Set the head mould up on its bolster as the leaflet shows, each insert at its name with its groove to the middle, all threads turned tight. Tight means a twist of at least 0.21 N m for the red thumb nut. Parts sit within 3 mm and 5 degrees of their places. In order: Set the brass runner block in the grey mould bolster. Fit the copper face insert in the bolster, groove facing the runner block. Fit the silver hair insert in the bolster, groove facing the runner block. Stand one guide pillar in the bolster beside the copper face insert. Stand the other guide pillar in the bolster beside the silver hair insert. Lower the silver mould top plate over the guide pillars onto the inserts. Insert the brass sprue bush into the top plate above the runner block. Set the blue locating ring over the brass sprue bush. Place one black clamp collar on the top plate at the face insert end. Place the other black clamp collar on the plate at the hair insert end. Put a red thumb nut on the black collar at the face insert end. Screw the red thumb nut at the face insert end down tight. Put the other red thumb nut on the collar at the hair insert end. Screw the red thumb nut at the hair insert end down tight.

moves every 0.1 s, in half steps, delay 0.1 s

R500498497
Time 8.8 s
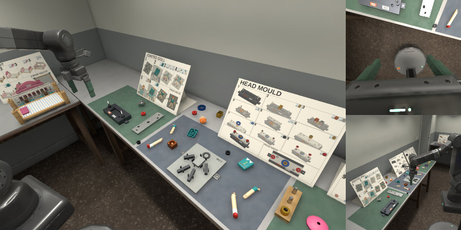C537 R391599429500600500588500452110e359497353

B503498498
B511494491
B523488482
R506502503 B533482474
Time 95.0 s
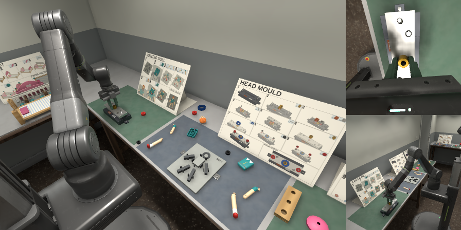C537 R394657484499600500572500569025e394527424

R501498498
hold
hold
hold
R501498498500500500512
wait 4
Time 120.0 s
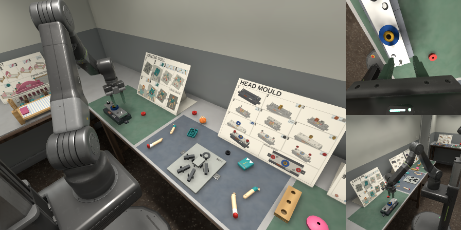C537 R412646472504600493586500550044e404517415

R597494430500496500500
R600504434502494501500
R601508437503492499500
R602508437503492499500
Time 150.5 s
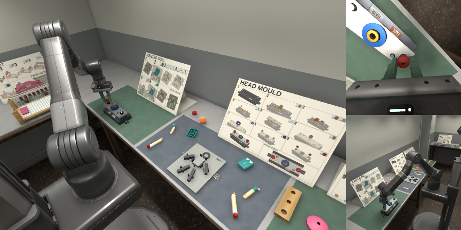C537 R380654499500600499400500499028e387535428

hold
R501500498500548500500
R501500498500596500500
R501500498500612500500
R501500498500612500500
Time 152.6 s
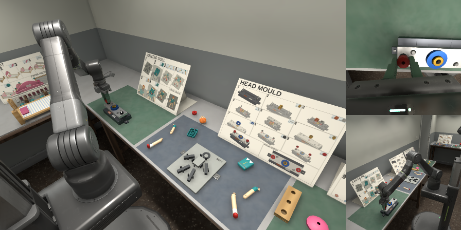C537 R380654499500600500570500428028e387535428

R501500498500614500500
R501500498500614500500
R501500498500612500500
R501500498500612500500
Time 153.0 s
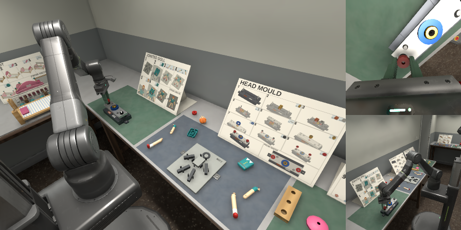C537 R380654499500600500490500401028e387535428

R501500498500614500500
R501500498500606500510
R501500498500566500500
hold
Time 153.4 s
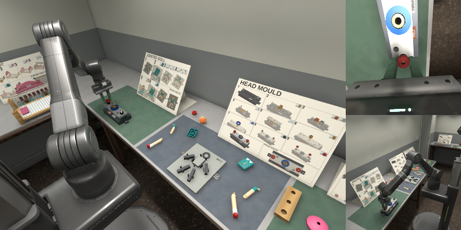C537 R380654499500600500422500437028e387535428

hold
hold
hold
R501496498500492500500
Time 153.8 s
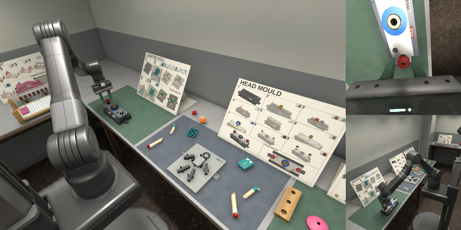C537 R380654499500600500420500441038e387535428

R501496498500452500500
R501498498500410500500
R501498498500390500500
R501498498500386500500
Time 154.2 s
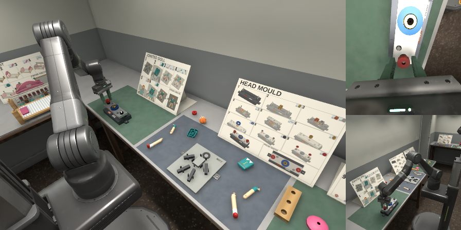C537 R380654499500600500455500411038e387535428

R501498498500388500500
R499500497500388500500
R499500497500386500500
R501498498500386500500
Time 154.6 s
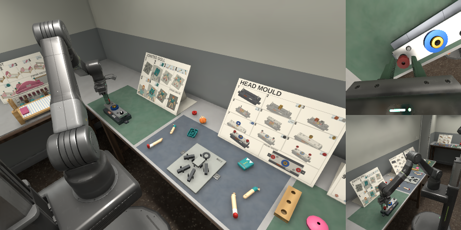C537 R380654499500600500539500408038e387535428

R501498498500388500500
R501498498500388500500
R501498498500386500500
R501498498500386500500
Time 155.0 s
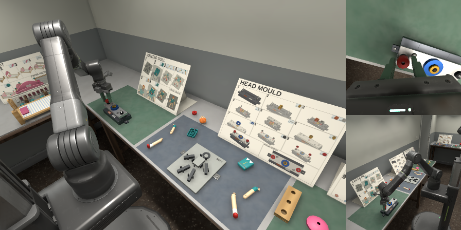C537 R380654499500600500596500471038e387535428

R499498497500386500500
R499498497500388500500
R501498498500388500500
R501498498500386500500
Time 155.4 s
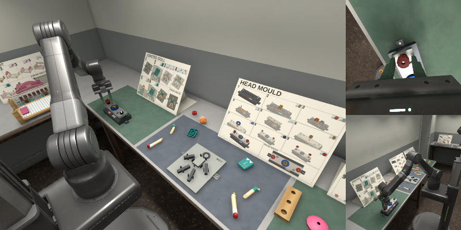C537 R380654499500600500578500563038e387535428

R501498498500386500500
R501498498500386500500
R501500498500388500500
R499500497500388500500
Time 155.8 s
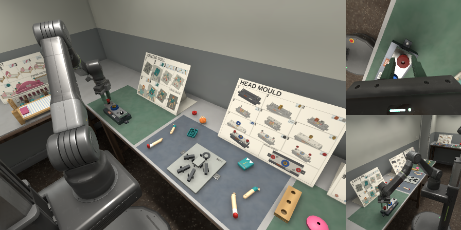C537 R380654499500600499512501599038e387535429

R499498497502386501500
R501498498502386501500
R501498498500388500500
R501498498500388500500
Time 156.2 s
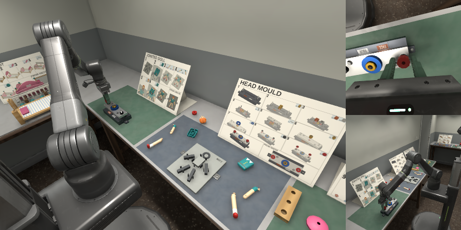C537 R380654499500600500432500574038e387535429

R501498498500386500500
R501498498500394500463
R499498497502436501500
R499498497502478501500
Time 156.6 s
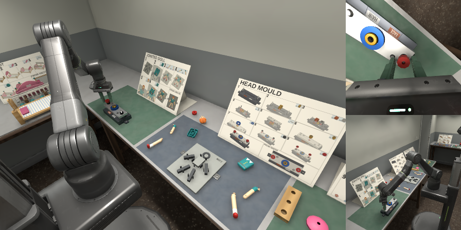C537 R380654499500600499400500503038e387535429

R501498498
hold
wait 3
R501498498500548500500
R501498498500596500500
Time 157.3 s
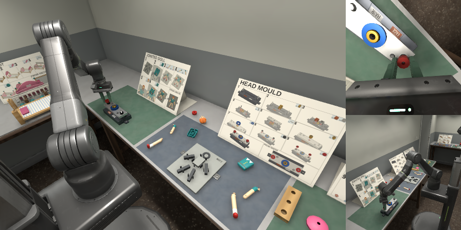C537 R380654499500600500400500504028e387535428

R501498498500612500500
R501498498500614500500
R501498498500614500500
R501498498500612500500
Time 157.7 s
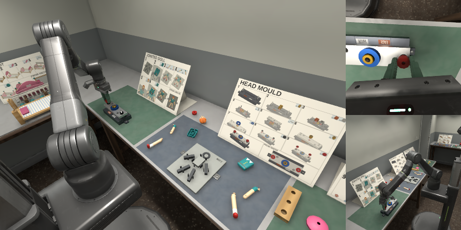C537 R380654499500600500430500571028e387535428

R501498498500612500500
R501498498500614500500
R501498498500614500500
R501498498500614500500
